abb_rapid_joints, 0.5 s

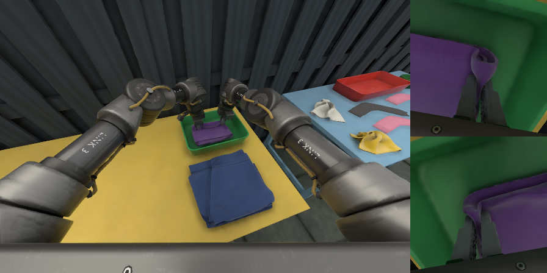R joints 87 -9 -146 24 -42 47 44, 727 -102 845, 10 14 -99, -95 -27 -13, 8. L joints 90 -10 -128 38 -55 23 74, 692 39 845, 16 -7 -98, 95 27 14, 8. Torso joints 725. Base. Camera 128 0 1417, 65 0 -76, 0 -100 0
T_ROB_R: MoveAbsJ [87.1,-9.3,-146.3,23.6,-41.6,47.4,44.2], vmax, fine, tool0;
T_ROB_R: g_MoveTo 7.9;
T_ROB_L: MoveAbsJ [89.8,-10.2,-128.0,37.7,-55.0,23.2,74.5], vmax, fine, tool0;
T_ROB_L: g_MoveTo 7.6;
Set_torso [725.3];
Set_base [0.0,0.0,0.0];

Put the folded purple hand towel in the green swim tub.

T_ROB_R: MoveAbsJ [87.1,-9.2,-145.8,23.9,-41.8,46.7,44.0], vmax, fine, tool0;
T_ROB_R: g_MoveTo 44.9;
T_ROB_L: MoveAbsJ [89.6,-10.8,-128.5,36.9,-55.1,23.6,74.3], vmax, fine, tool0;
T_ROB_L: g_MoveTo 44.6;
